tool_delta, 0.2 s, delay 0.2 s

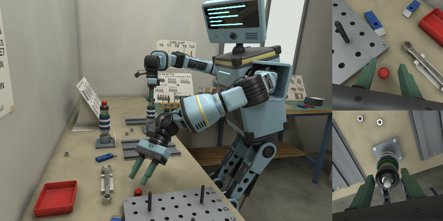R -74 264 1236, 0 100 -1, -12 1 99, 50. L -73 399 631, -43 70 -57, -80 1 61, 42. Base. Camera 463, 1 26 97, 100 -4 0

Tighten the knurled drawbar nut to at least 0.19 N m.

R500500501500500441486 L500500500 B500500500
